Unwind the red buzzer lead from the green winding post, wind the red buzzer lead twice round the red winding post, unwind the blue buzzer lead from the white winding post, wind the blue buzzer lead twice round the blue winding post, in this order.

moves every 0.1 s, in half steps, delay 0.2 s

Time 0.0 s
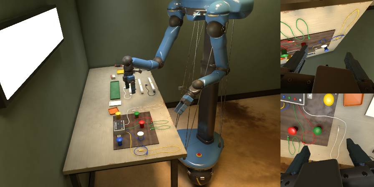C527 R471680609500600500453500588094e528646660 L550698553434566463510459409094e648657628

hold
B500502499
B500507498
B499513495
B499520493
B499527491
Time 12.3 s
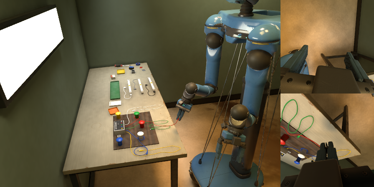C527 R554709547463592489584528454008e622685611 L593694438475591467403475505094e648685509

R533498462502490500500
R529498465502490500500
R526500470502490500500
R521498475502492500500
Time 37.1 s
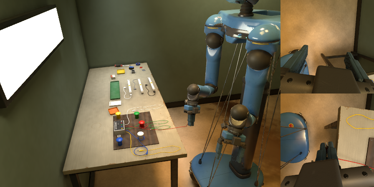C527 R572711532490593465409477466008e623685613 L593694438475591467403475505094e648685509

R545500492496504491500
R536500494498502492500
R520500496
R506500499500500498500
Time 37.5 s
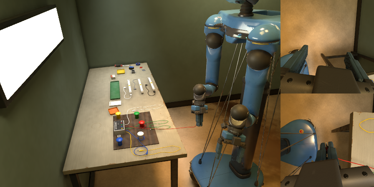C527 R584712530496592462406483470008e625685617 L593694438475591467403475505094e648685509

hold
hold
hold
R517490492497504495500
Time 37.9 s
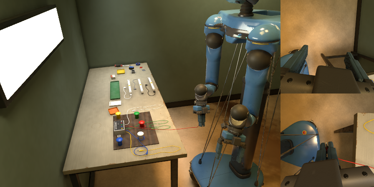C527 R587712530498592461406485470008e626685618 L593694438475591467403475505094e648685509

R533480483496508489500
R540474475495508487500
R535472472497508486500
R514472470498510488500
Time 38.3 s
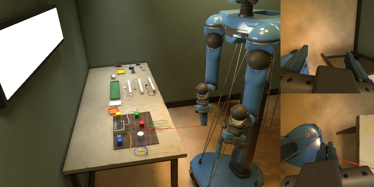C527 R591709527501591459404489475008e625685618 L593694438475591467403475505094e648685509

R491476469498510488500
R468486476498512490500
R452494484501514494500
R436502489502518498500
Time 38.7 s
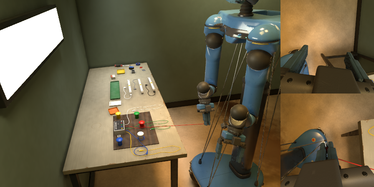C527 R592704521505590457402497482008e622685612 L593694438475591467403475505094e648685509

R425508491503520497500
R417514495503524495500
R413520496503528493500
R412526498502530491500
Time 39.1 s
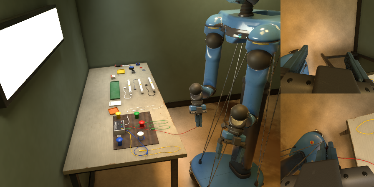C527 R578704519503591458400501496008e617685604 L593694438475591467403475505094e648685509

R414532500502530489500
R418540499500530490500
R424546498502530491500
R432556498503524493500
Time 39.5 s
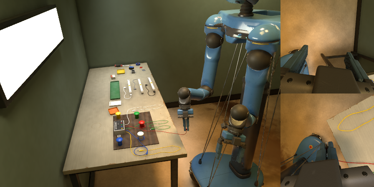C527 R558711519501591459402509518008e610684599 L593694438475591467403475505094e648685509

R442564496501520494500
R458564497501514496500
R473558498502508498500
R485546499502506500500
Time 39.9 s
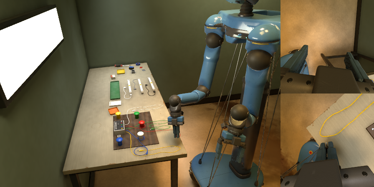C527 R544724518500592460408515535008e604682595 L593694438475591467403475505094e648685509

R494534501
R500518500
R500506500
hold
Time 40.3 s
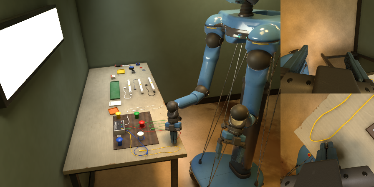C527 R541733518499592461409515538008e602682594 L593694438475591467403475505094e648685509

hold
R502500500500500500513
hold
hold
hold
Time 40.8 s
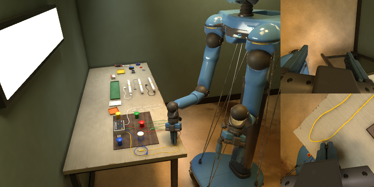C527 R541734518499592461409515538008e602682594 L593694438475591467403475505094e648685509

R500494502
R499476506
R499454516502502502500
R498438537505502505500
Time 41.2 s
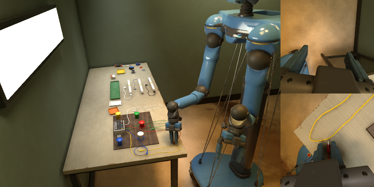C527 R541733518499592461409515538021e602682594 L593694438475591467403475505094e648685509

R494430559506502509503
R494432577509502512500
R494440587511502514515
R493448593511502514500
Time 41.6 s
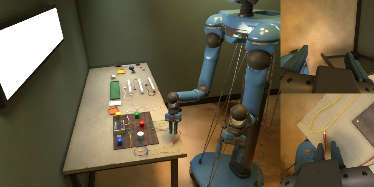C527 R541719528493593464409509540021e604683597 L593694438475591467403475505094e648685509

R492454596511502514513
R492458598513504514500
R491460600514504516513
R491462604514502516500
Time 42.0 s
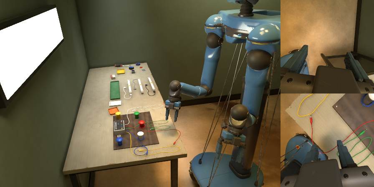C527 R539707549483594472409496542049e610684603 L593694438475591467403475505094e648685509

R491464604514504516513
R491466604514504517500
R491468604514504517513
R491470604514504516500
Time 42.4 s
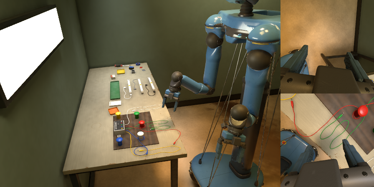C527 R538699571471594482412481544075e617685609 L593694438475591467403475505094e648685509

R492474598514502516506
R494480577511502512500
R495488554508502509500
R496494529505502505500
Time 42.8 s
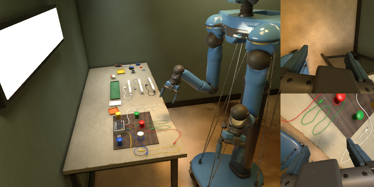C527 R537693593460591491416467543094e624685611 L593694438475591467403475505094e648685509

hold
hold
hold
B502500500
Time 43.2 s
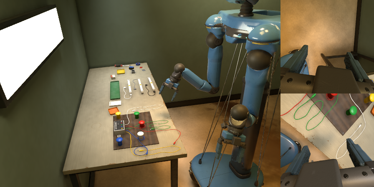C527 R537691598457590494417464543094e626685611 L593694438475591467403475505094e648685509

B507500500
B514500500
B522500500
B528500500
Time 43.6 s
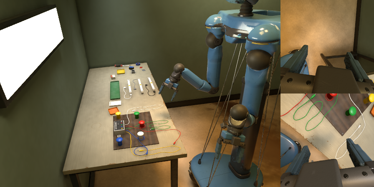C527 R535691598457590494417463543094e625685611 L592693437475591467403475505094e647685509

B533500500
B536500500
B538500500
B537500500
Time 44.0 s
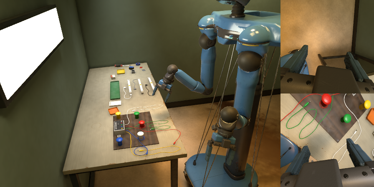C527 R522692595457590494417464543094e613685608 L579694434475591467403475505094e636685506

B536500500
B533500500
B529500500
B523500500
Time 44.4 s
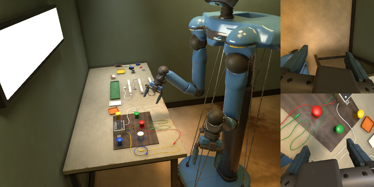C527 R506692591457590494417464543094e597685605 L563694431475591467403476505094e620685503

B516500500
B508500500
hold
hold
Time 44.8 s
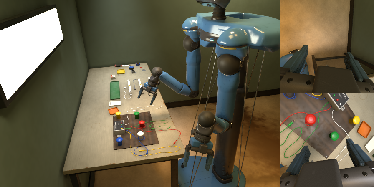C527 R497692589457590494417464543094e587685602 L553694429475591467403476505094e609685500

hold
hold
hold
L483504518501500496497
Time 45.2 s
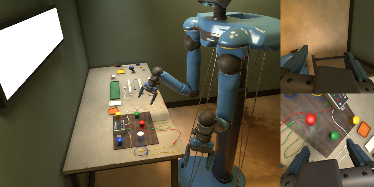C527 R497691589457590494417464543094e586685602 L554694429475591467403475505094e609685500

L467506538505500495490
L447508558510502500500
L432512574516504507489
L425516581521506512500
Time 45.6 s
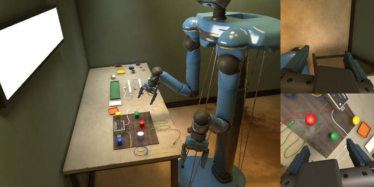C527 R497692589457590494417464543094e586685602 L549695434477592470403478505084e609685500

L424516584523506513494
L424516584527508513500
L424516586529508510493
L426518585532508506500
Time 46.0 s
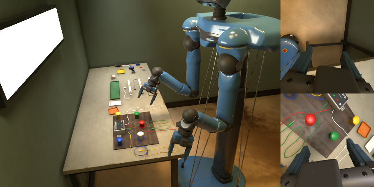C527 R497692589457590494417464543094e586685602 L533698453469594485405470505072e608685498

L428520585535508501494
L430522584536508496500
L432524584535508493494
L433524582536508488500
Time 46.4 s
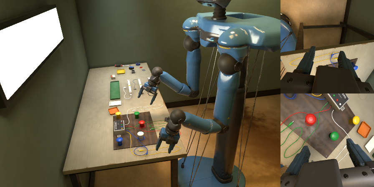C527 R497692589457590494417464543094e586685602 L517703472468594509405467502059e602685495

L437528579536508486495
L440534572530506487500
L446538565524506489500
L463540547516504490500
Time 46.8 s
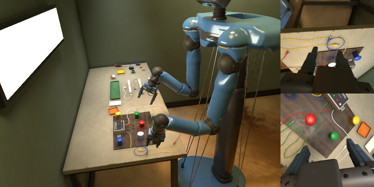C527 R497692589457590494417464543094e586685602 L503709490479591535403477501048e589684491

L479536527507502494500
L490522510
hold
hold
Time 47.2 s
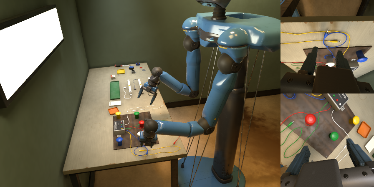C527 R497692589457590494417464543094e586685602 L496718499486589543401484501048e581682491

hold
L500516502500506500474
L501536506500512500500
L504544507500512500500
